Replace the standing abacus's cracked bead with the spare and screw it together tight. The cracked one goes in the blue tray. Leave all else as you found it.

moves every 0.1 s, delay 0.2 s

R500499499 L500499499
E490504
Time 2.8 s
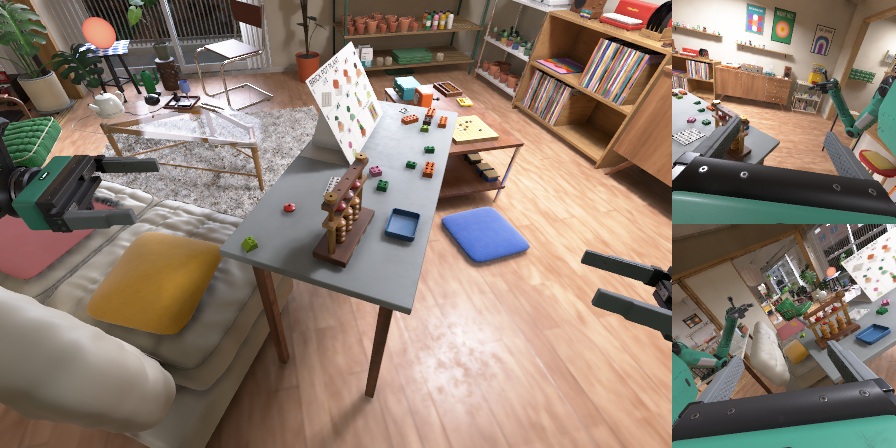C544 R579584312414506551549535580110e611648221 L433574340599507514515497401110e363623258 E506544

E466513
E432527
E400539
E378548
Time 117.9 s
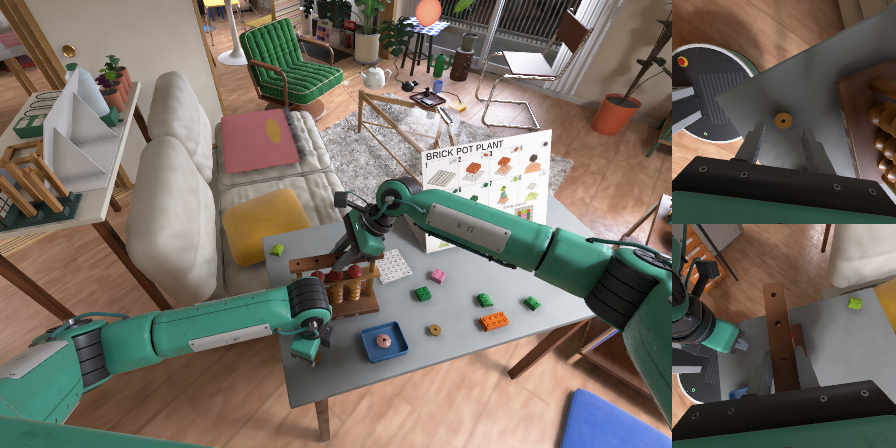C548 R497651357443581488480500598027e603599306 L487688321500600499534501594049e398631296 E507547

hold
hold
hold
R500502499
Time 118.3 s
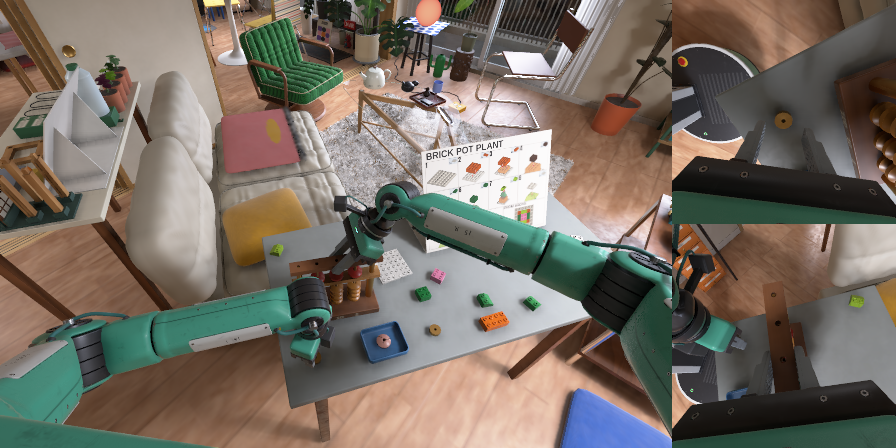C548 R497654358443581488480500598027e602600306 L487688321500600499534501594049e398631296 E507547

R500506499
R500507499
R500505499
R500502498
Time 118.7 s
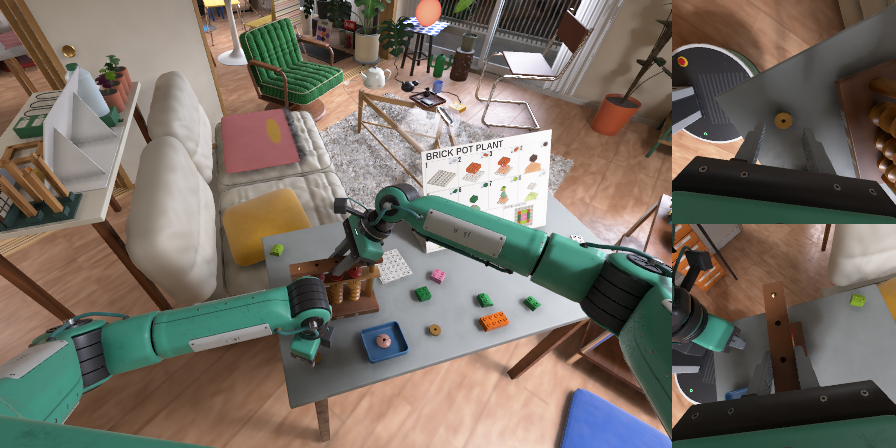C548 R497655358443581488480500598027e602601306 L487688321500600499534501594049e398631296 E507547

hold
hold
L500503499500500501497
L500506498500500501495
L500511498
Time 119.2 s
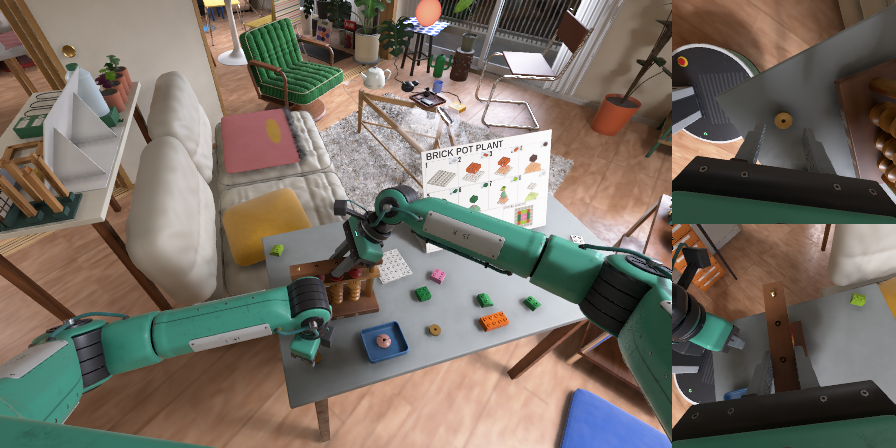C548 R497656358443581489480500598027e602602306 L487689321500600499534501594049e398631296 E507547

L499516499
L499517499
L500514499
L500509500
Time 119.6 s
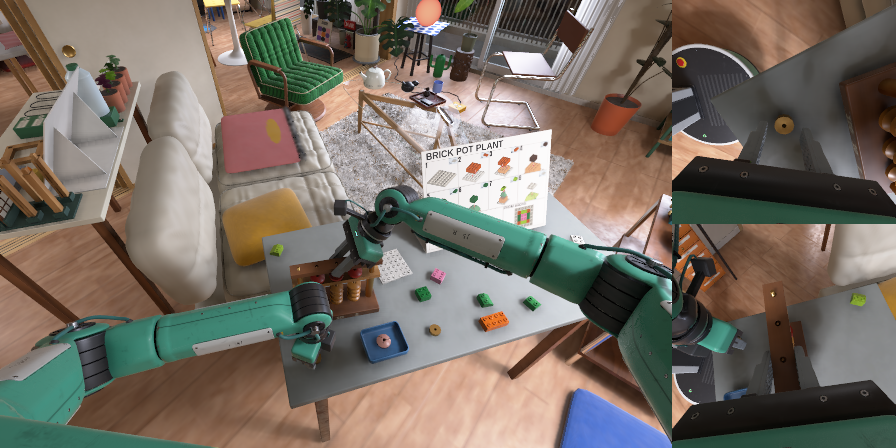C548 R497656358443581489480500598027e602602306 L487694321499600499534501594044e399632295 E507547

L500504500
L500501499
hold
L500500499501500499460
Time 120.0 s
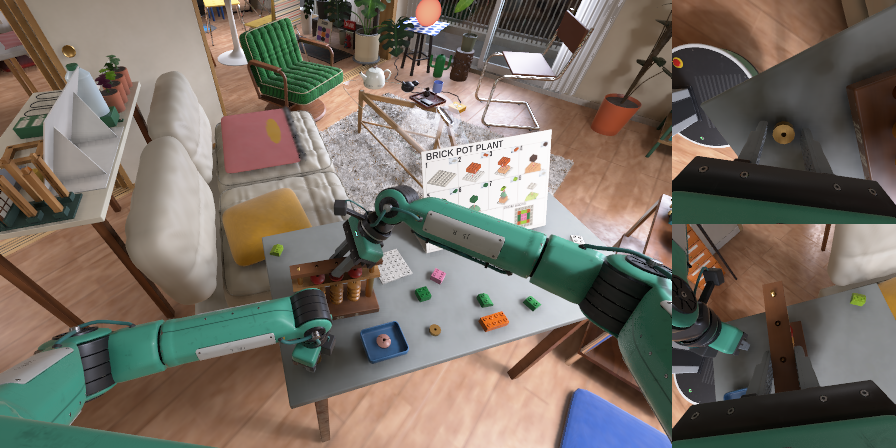C548 R497656358443581489480500598027e602602306 L487698321499600499534501594044e399633293 E507547

L500500499501500500460
L500499499500500500460
L500499500500500500474
L500499500
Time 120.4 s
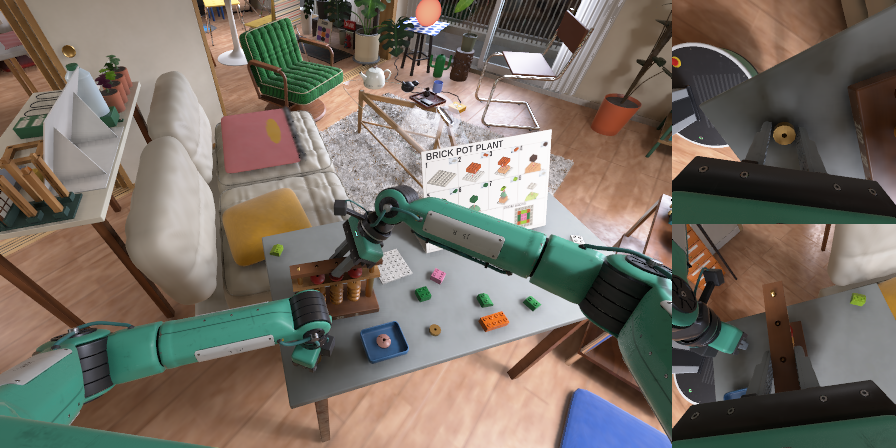C548 R497656358443581489480500598027e602602306 L487699321500600500534500594026e399633293 E507547

hold
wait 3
R500501499500500500523
hold
R500501499
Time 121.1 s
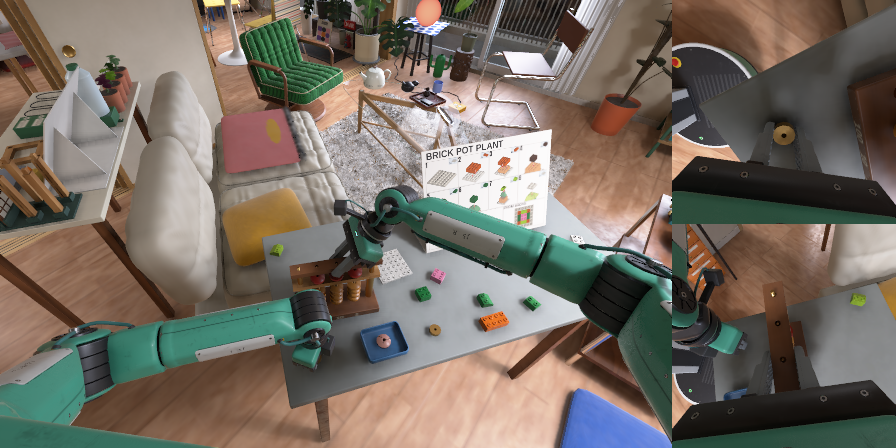C548 R497656358443581489480500598027e602602306 L487698321500600500534500594026e399633293 E507547

hold
hold
hold
R500497499
R500494499
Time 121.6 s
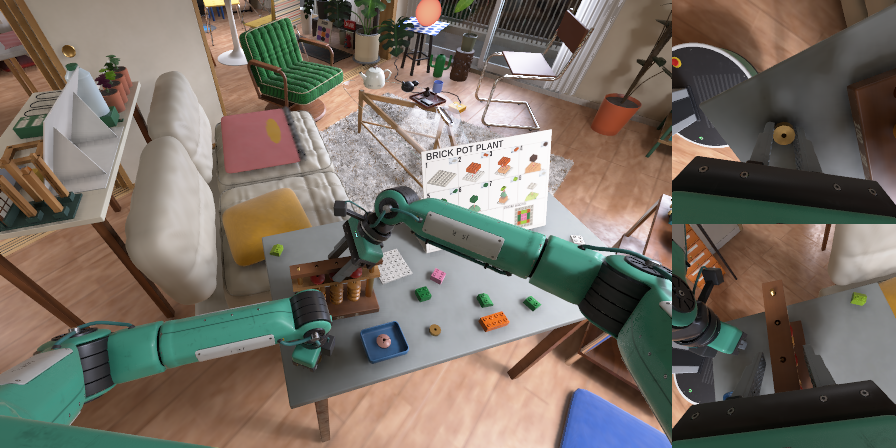C548 R497657357443581488480500598050e601602306 L487698321500600500534500594026e399633293 E507547

R501488499 L500497499
R501481499 L500493499
R504474497501498500500 L500483499
R510469495503496501500 L500470500500499500500
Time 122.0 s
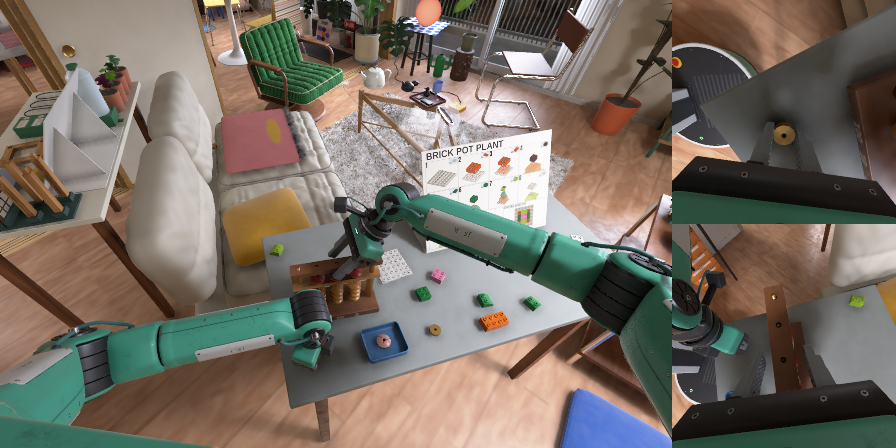C548 R498653357443581489481500598050e602601306 L487698321499600500534500594026e399633293 E507547

R525474491506491501500 L499459502500498500500
R542485485510485502500 L499452504500497500500e498487515
R553497482514480502500 L498449508500496501500e499485518
R556508480516476501500 L497448512499496501500e501484518
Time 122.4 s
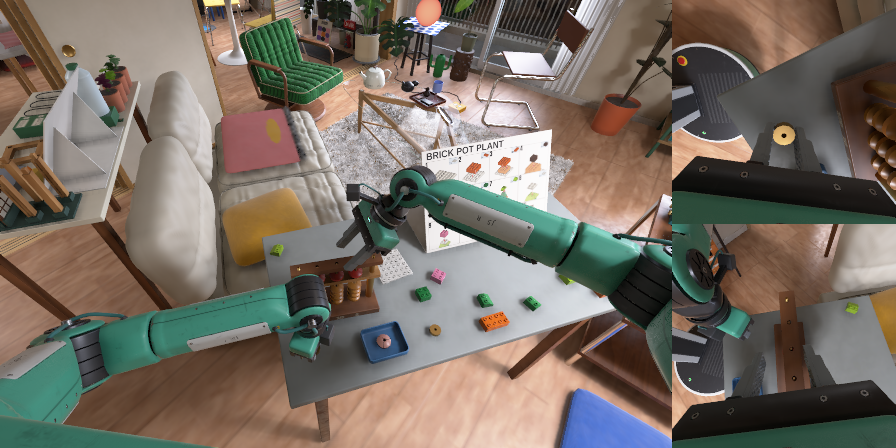C548 R505642355443581489471493595050e609596305 L487684322500600500531500595026e398631295 E507547

R557516481518473497500 L496449516499495500500
R555523482519471491500 L494451520500495500500
R553529483519469486500 L492453524500495500500
R550535484517468483500 L491455528500495500500e502478521
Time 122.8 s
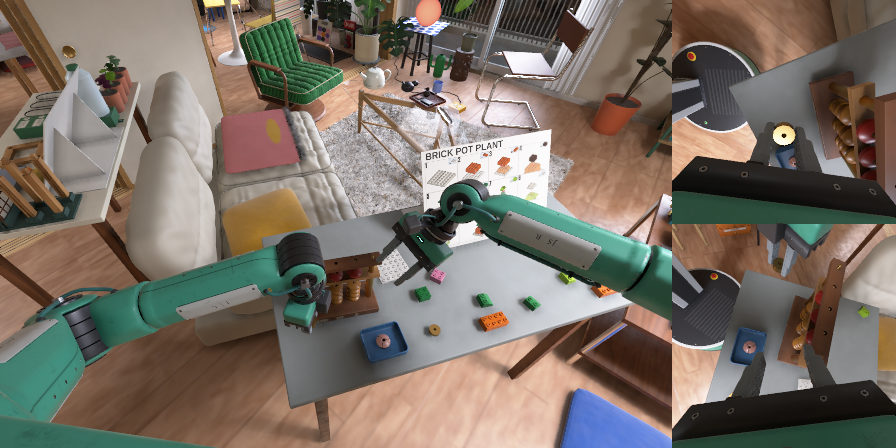C548 R529647347449585490439472574050e626595293 L485662328500600500525501597026e397624303 E507547

R546541486515469482500e510494492 L491461533500495500500e498468525
R541546488512469481500 L489466539500496500500e496465524
R532548491509472482500 L490483537500496500500e494469518
R522550493506477484500 L491506531501497500500e496482509
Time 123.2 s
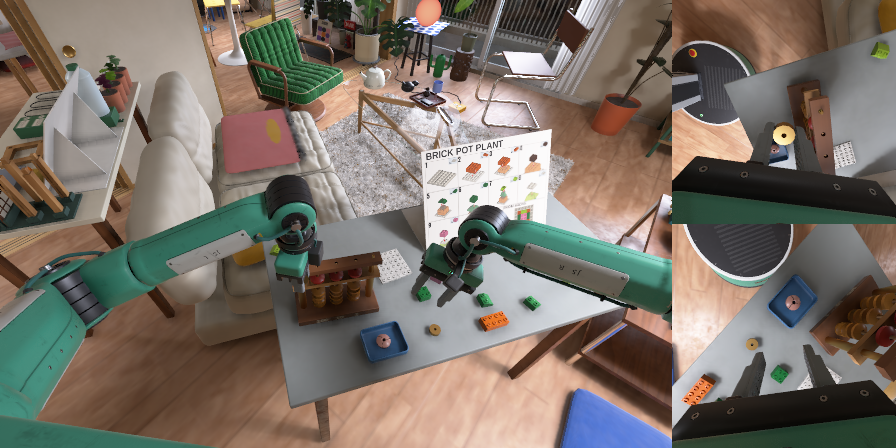C548 R551664341475597495407478529050e634592286 L481643342500600500518501598026e396614312 E507547

R514543496504483488500 L493518521501498500500
R507530498503489493500 L497517508
R502516498502495497500 L500510500
R500506498 L500504498
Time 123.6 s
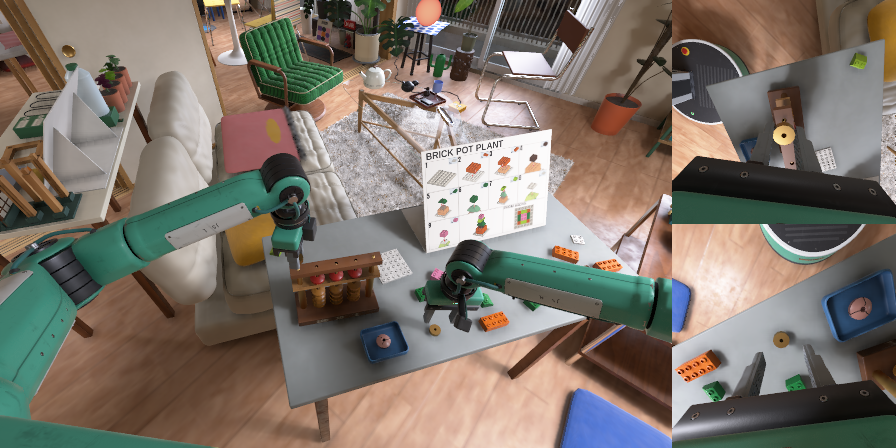C548 R560684339497600499400497497050e632595286 L478646353499600499514501599026e395605316 E507547

R500500499500500499500
hold
R499499500500500500500
hold
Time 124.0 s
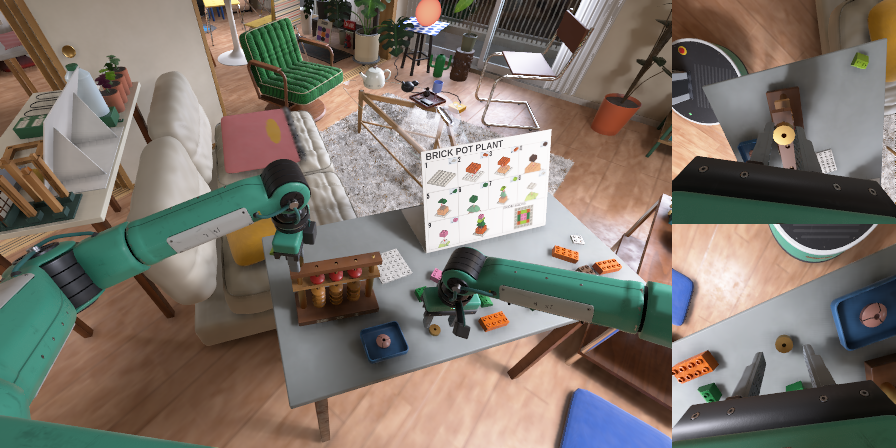C548 R560687339499600500400499494050e630597287 L478648354499600500514500599026e394607315 E507547

hold
R499499499
hold
R499499499
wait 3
L499501499
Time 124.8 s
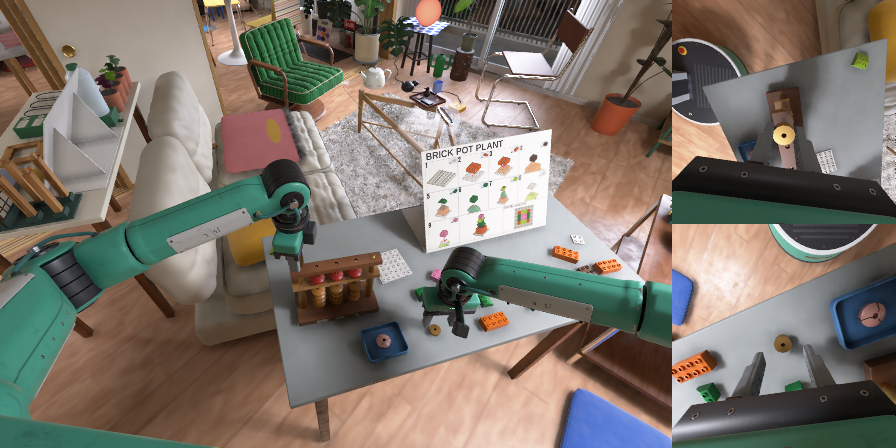C548 R560687339499600500400499494050e630597287 L478648353499600500514500599026e394607315 E507547

L499503498
L499505498
L500505499
L500505500
L500503499
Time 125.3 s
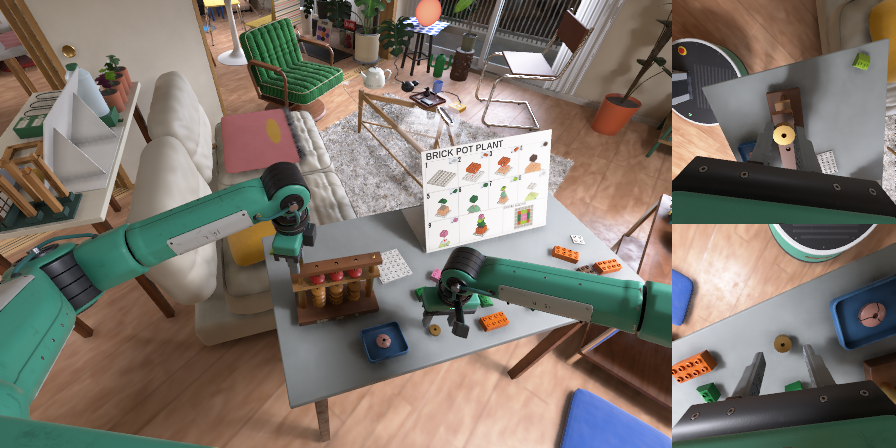C548 R560687339499600500400499494050e630597287 L478650353499600500514500599026e394607315 E507547

L499502499
hold
hold
hold
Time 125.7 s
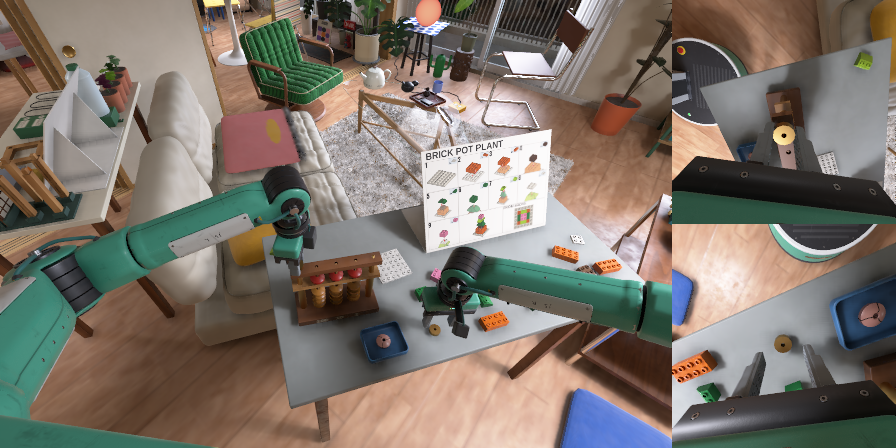C548 R560687339499600500400499494050e630597288 L478651353500600500514500599026e394608314 E507547

L499500499
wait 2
L499500500500522500500
L500500500500545500500
L500500500500553500500
L500500500500553500500
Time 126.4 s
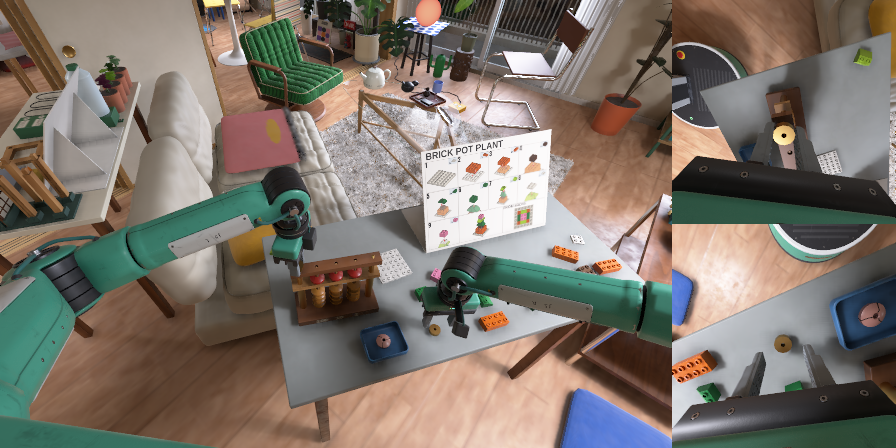C548 R560687339499600500400499494050e630597288 L478652353500600500526500596026e394607315 E507547

L500500500500554500500
L500501500500554500500
L500501500500553500500
L500501500501554500500
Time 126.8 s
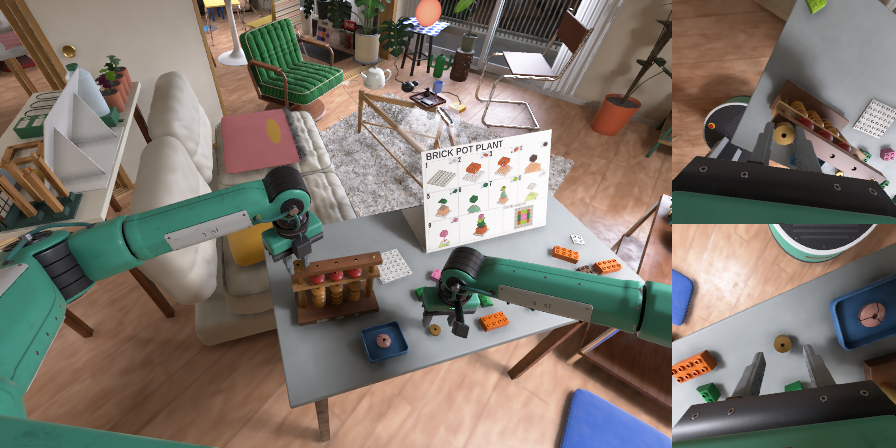C548 R560687339499600500400499494050e630597288 L478652354500600499588500548026e393601317 E507547

L500501499501554500500
L500501499500554500500
L500501499500554500500
L500501499500554500500
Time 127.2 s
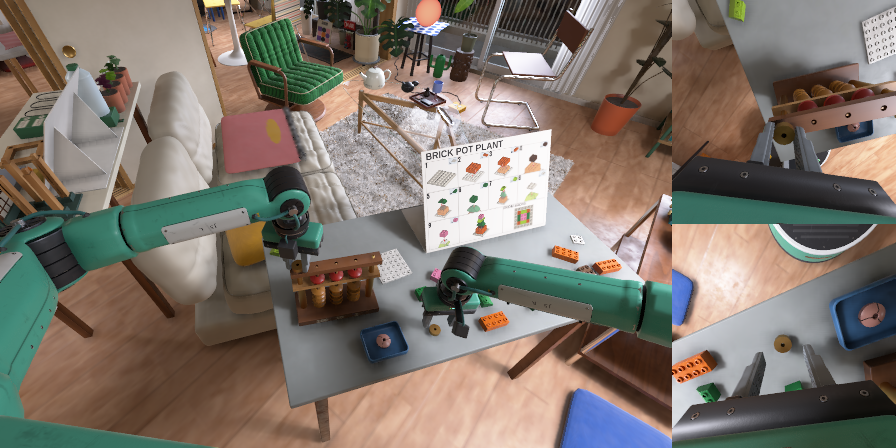C548 R560687339499600500400499494050e630597288 L478652354500600500596500471026e392596319 E507547

L500501499500554500500
L500501499500554500500
L500501499500554500500e500487505
L500501499500554499500
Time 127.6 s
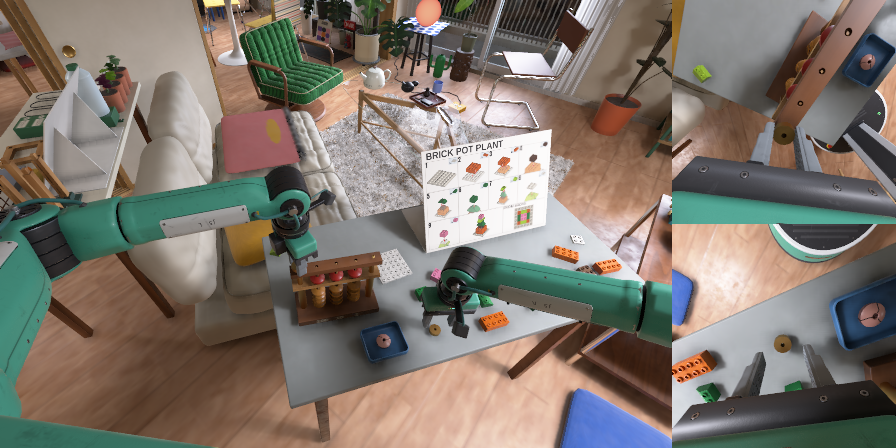C548 R560687339499600500400499494050e630597288 L478652353499600499545500411026e391592321 E507547

L500501499500554500500
L500501499500554500500
L500501499500554499500
L500501499500554500500
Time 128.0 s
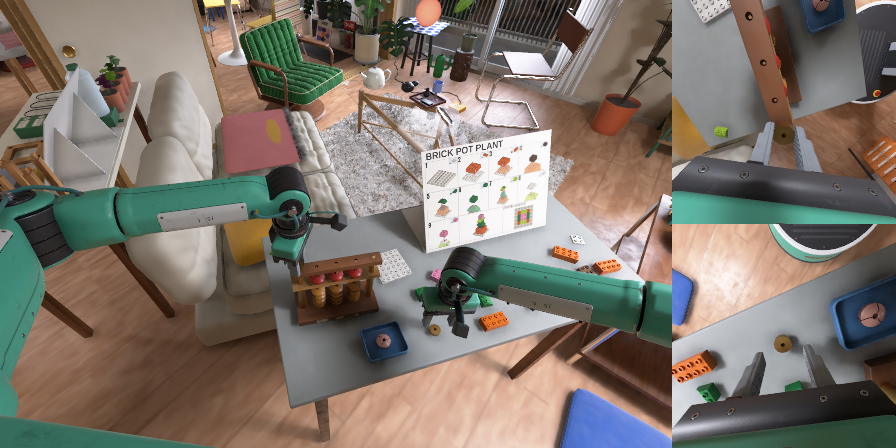C548 R560687339499600500400499494050e630597288 L478652353499600500467499406026e391587323 E507547

L500501499500554500500
L500501499500553499500
L500501499500553500500
L500501499500554500500
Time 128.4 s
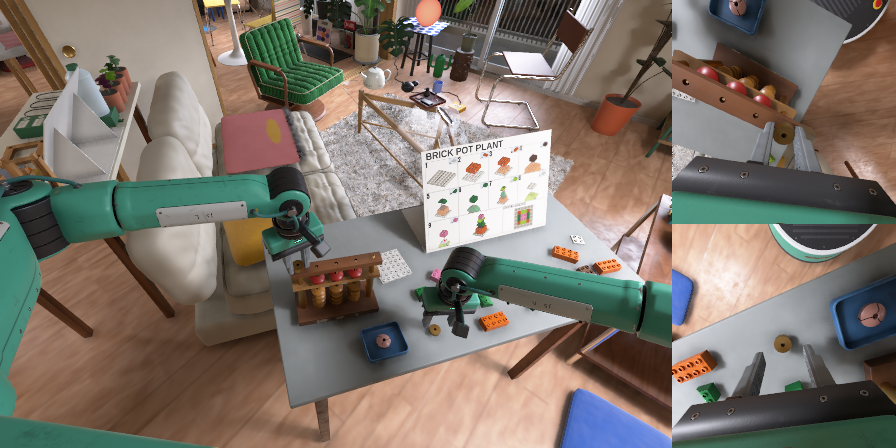C548 R560687339499600500400499494050e630597288 L478652353499600500409499459026e391583324 E507547

L500501499500554499500
L500501499500550500500
L500501499500532500500
hold
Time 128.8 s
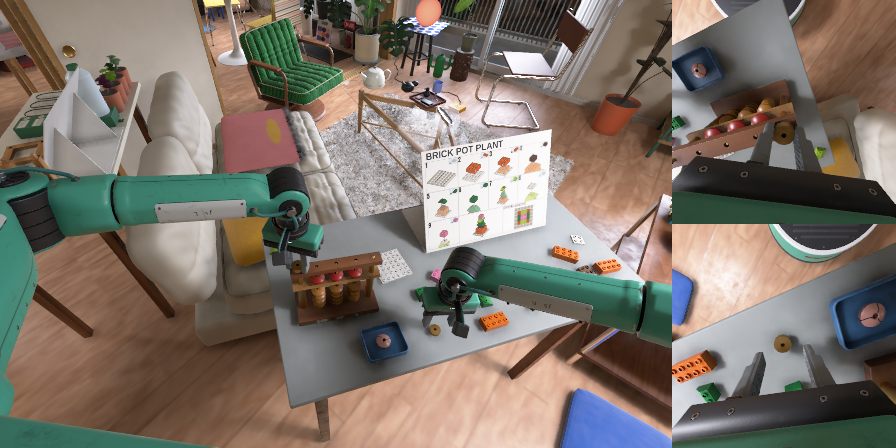C548 R560687339499600500400499494050e630597288 L478652353499600500407500537026e391580325 E507547

L500501499500502500500
hold
L500501499500500500513
hold
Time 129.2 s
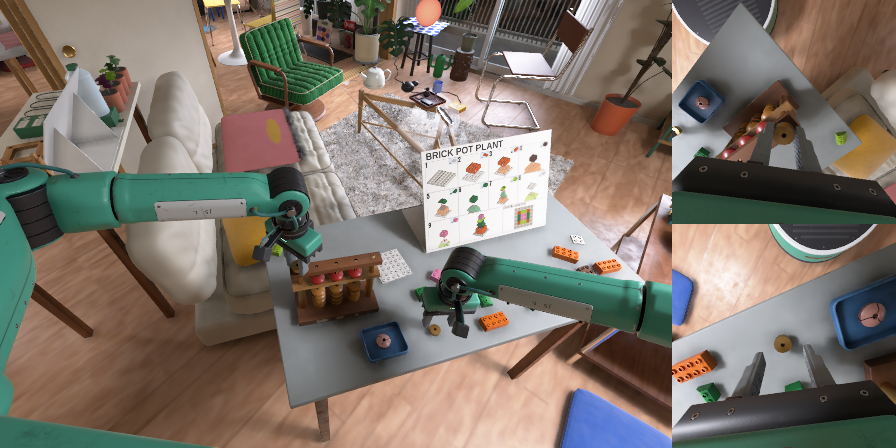C548 R560687339499600500400499494050e630597288 L478652353499600500421500561026e391579325 E507547

hold
L500499498
L500499498500496499500
L500499499500478500500
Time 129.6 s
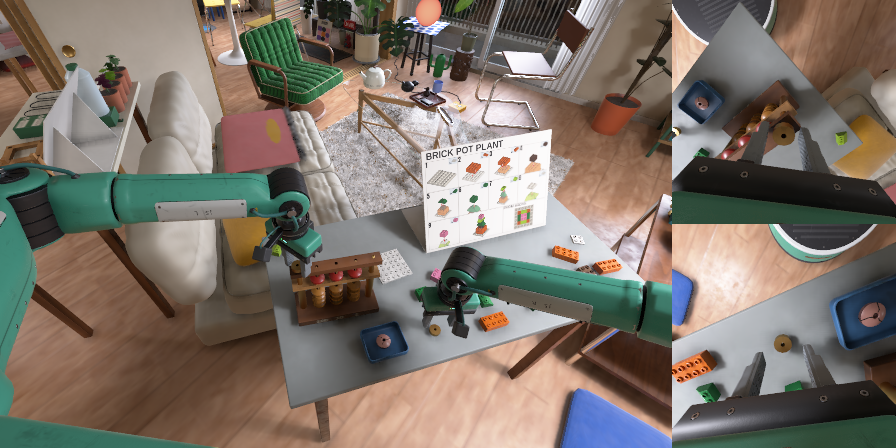C548 R560687339499600500400499494050e630597287 L478652353499600500421500561039e391579325 E507547

L500499499500458500500e501503500
L500499499500449500500
L499499499500447500500
L499499499500447500500
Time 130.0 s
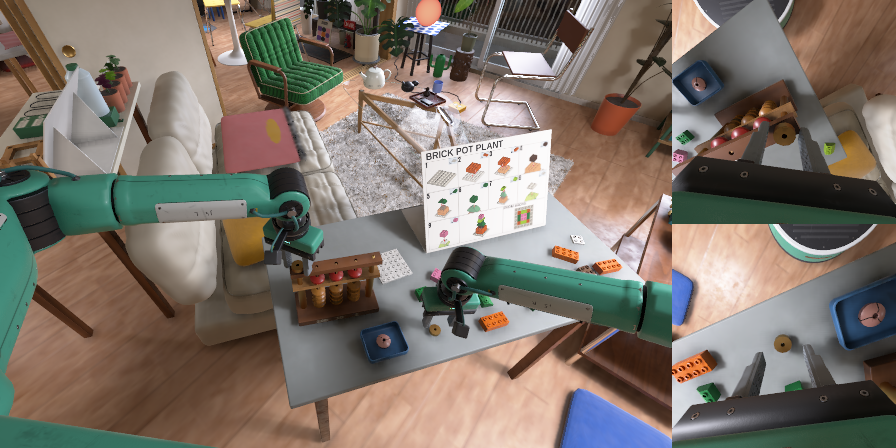C548 R560687339499600500400499494050e630597287 L478652353500600499405500533039e391580325 E507547

L500499499500446500500
L500499499500447500500
L500499499500447500500
L500499499500447500500
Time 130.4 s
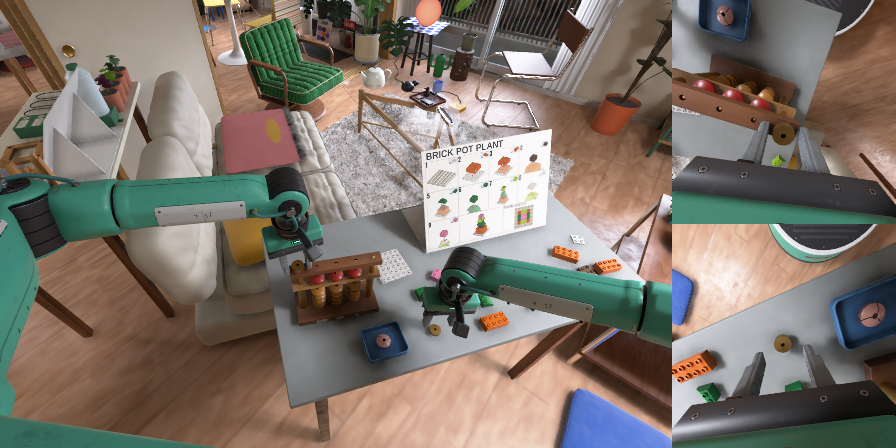C548 R560687339499600500400499494050e630597287 L478652353500600499411499455039e391583323 E507547

L500499499500447500500
L500499499500447500500
L500499499500446500500
L499499499500447501500
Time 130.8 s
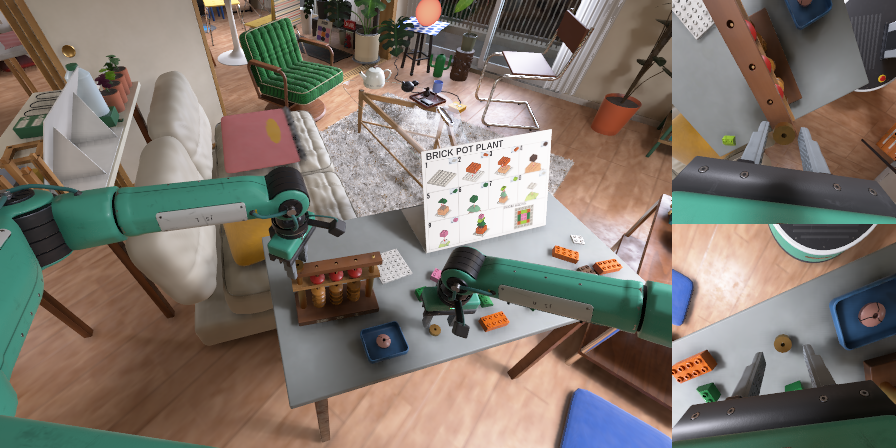C548 R560687339499600500400499494050e630597287 L478652353500600499471499404039e391587322 E507547

L499499499500447501500
L500500499500446500500
L500499499501447500500
L500499499501447500500e501508497
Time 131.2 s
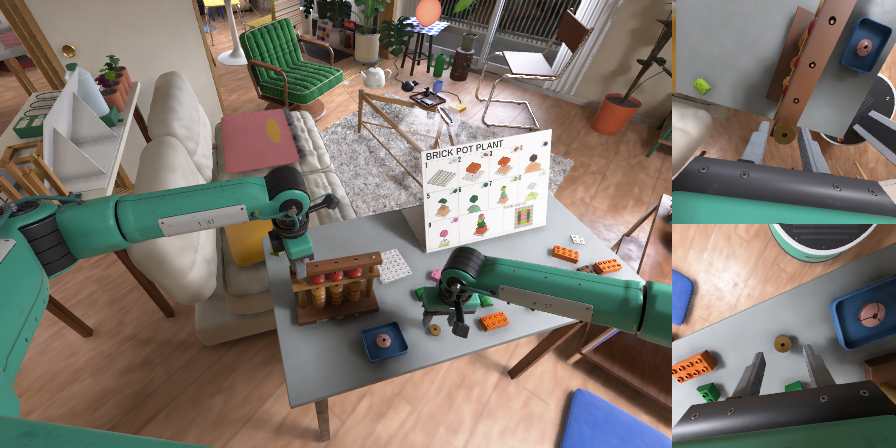C548 R560687339499600500400499494050e630597287 L478652353499600499549500413039e391592321 E507547

L500499499500447500500
L500499499500447500500
L499500499500447500500
L499499499500447500500
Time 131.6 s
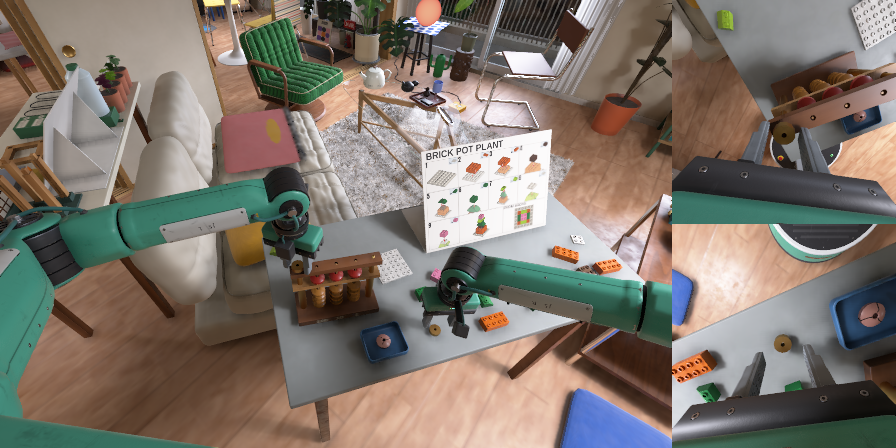C548 R560687339499600500400499494050e630597287 L478652353500600500597500475039e391596319 E507547

L500499499500447500500
L500499499500447500500
L500499499500447500500
L500499499500447500500
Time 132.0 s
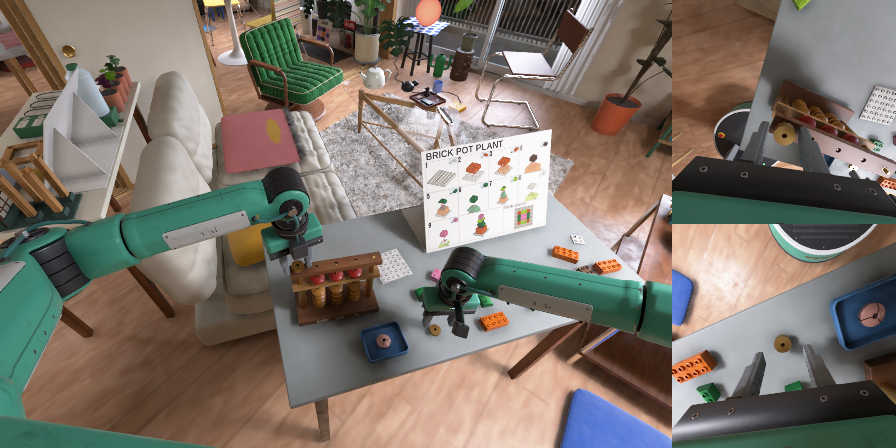C548 R560687339499600500400499494050e630597287 L478652353500600500585500553039e392601317 E507547

L500500499500450500500
L499500499500469500500
L500499499500489500500
hold
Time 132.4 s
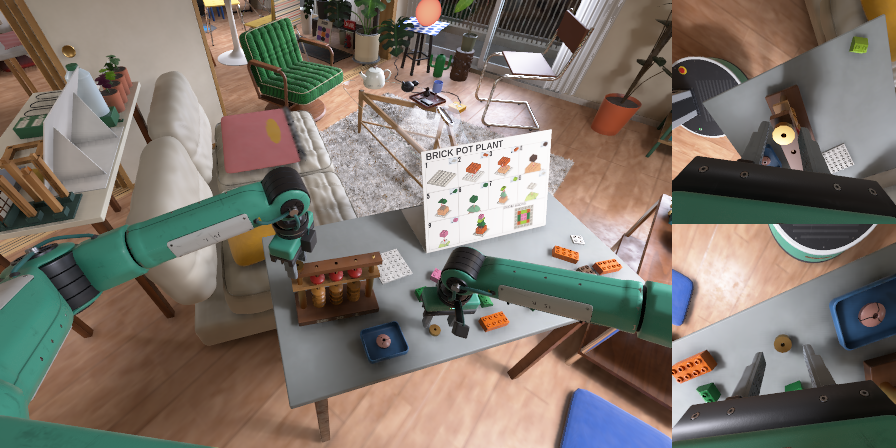C548 R560687339499600500400499494050e630597287 L478652353500600500523500597039e394608314 E507547

L500499499500500500461
hold
hold
hold
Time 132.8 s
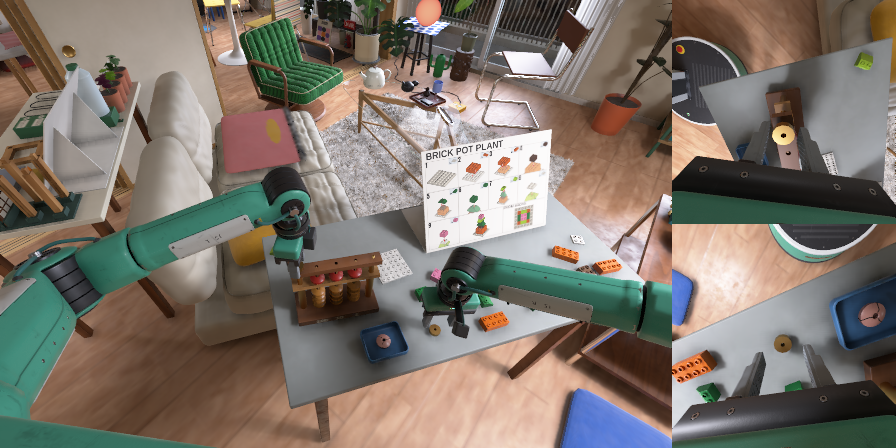C548 R560687339499600500400499494050e630597287 L478652353500600500513500599027e394608314 E507547

L499499499500504500500
L500499499500523500500
L500499499500543500500e497485508
L500499499500552500500
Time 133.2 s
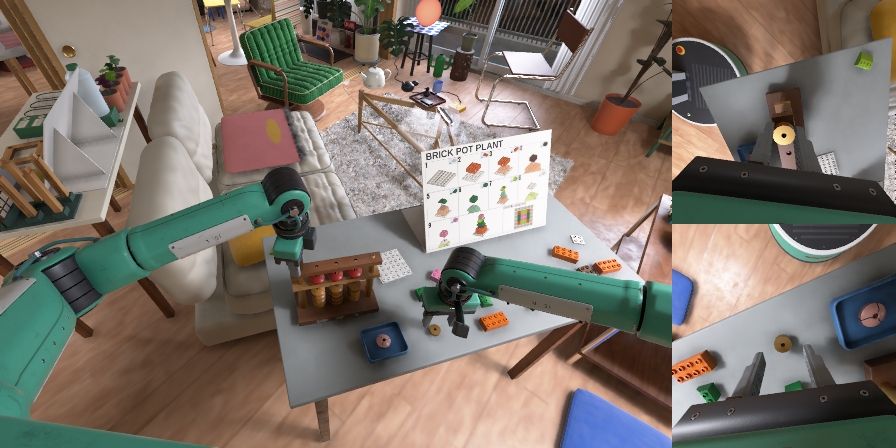C548 R560687339499600500400499494050e630597287 L478652353500600500515500599026e394608314 E507547

L500499499500553500500
L500499499500553500500
L500500499500553500500
L500500498500553500500
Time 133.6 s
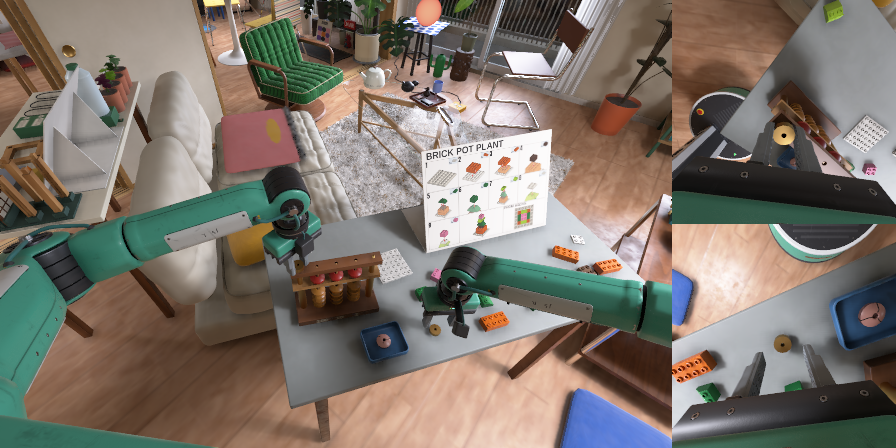C548 R560687339499600500400499494050e630597287 L478652353500600500576500565026e392602317 E507547

L499500498500553500500
L499500498500554500500
L499500498501554500500
L499500498500553500500
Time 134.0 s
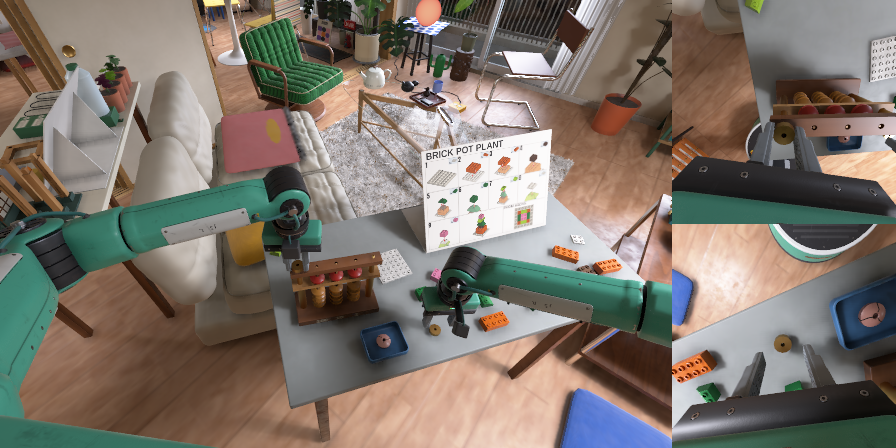C548 R560687339499600500400499494050e630597287 L478652353500600499600500490026e391597319 E507547

L499500498500553500500
L499500498500553500500
L499500498500554500500
L499500498500554500500
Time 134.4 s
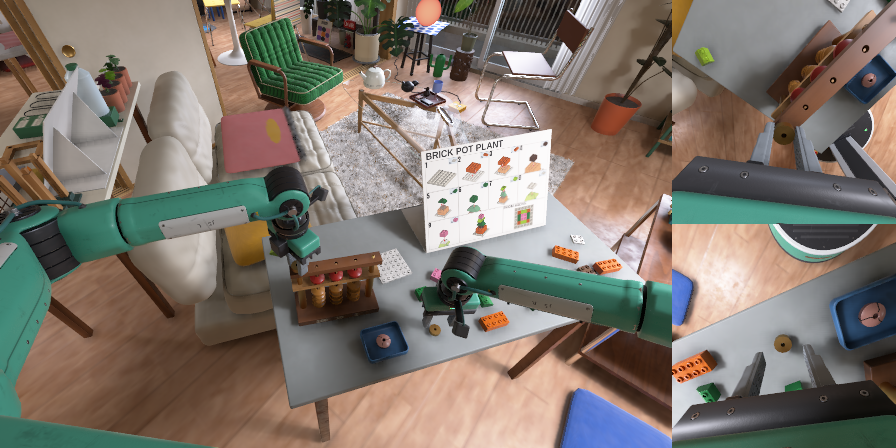C548 R560687339499600500400499494050e630597287 L478652353500600500562500421026e391592320 E507547

L499500498500554500500
L499500499500553500500e502488505
L499500499500553500500
L499500499500554500500
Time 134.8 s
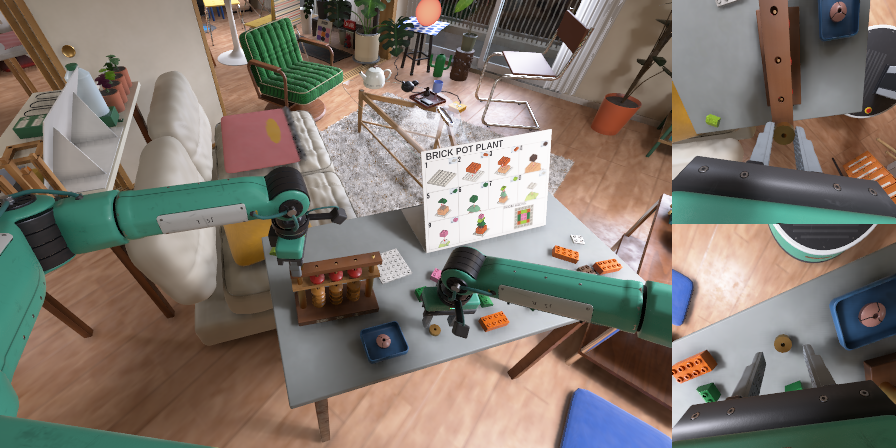C548 R560687339499600500400499494050e630597287 L478652353500600500486499401026e391588322 E507547

L499500499500553500500
L500500499500553500500
L500500499500553500500
L500500499500553499500
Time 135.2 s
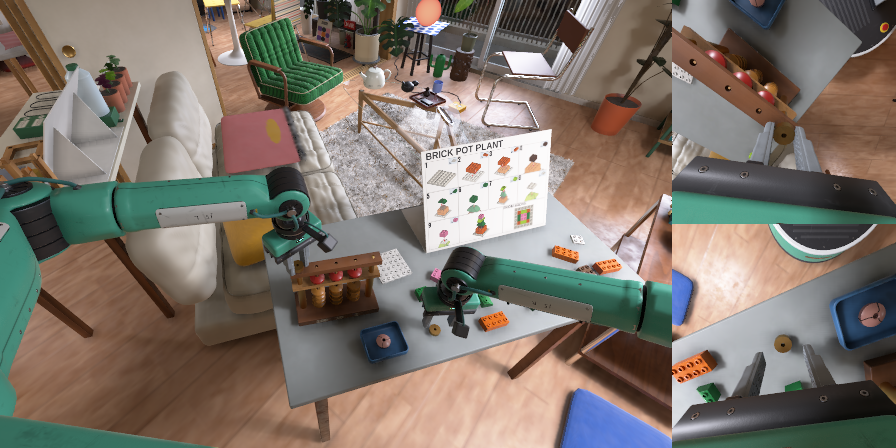C548 R560687339499600500400499494050e630597287 L478652353499600500419499442026e391584323 E507547

L500500499500554499500
L500500498500554500500
L500500498500550500500
L500500498500531499500
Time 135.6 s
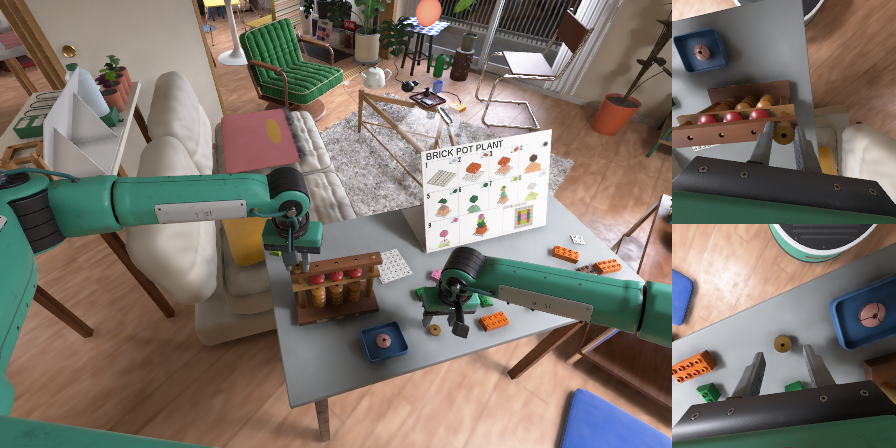C548 R560687339499600500400499494050e630597287 L478652353499600500402499518026e391580325 E507547

L500500498500511500500
hold
hold
L500500498500500500513
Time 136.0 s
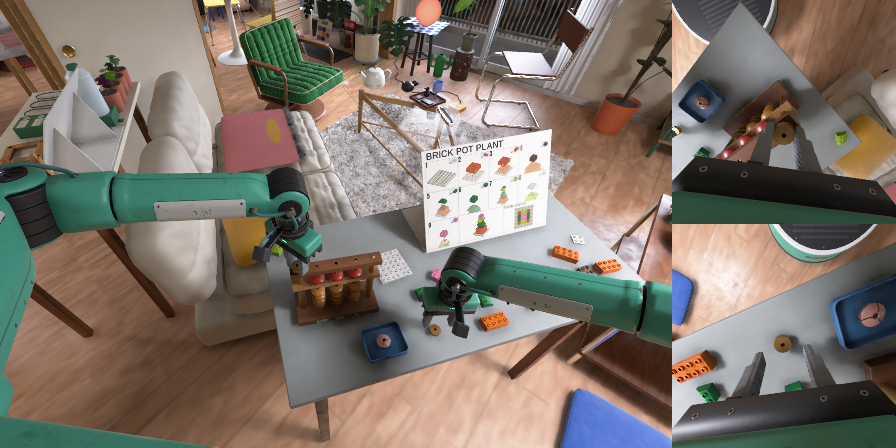C548 R560687339499600500400499494050e630597287 L478652353499600500421499561026e391578325 E507547

hold
hold
hold
L500499500500487500500
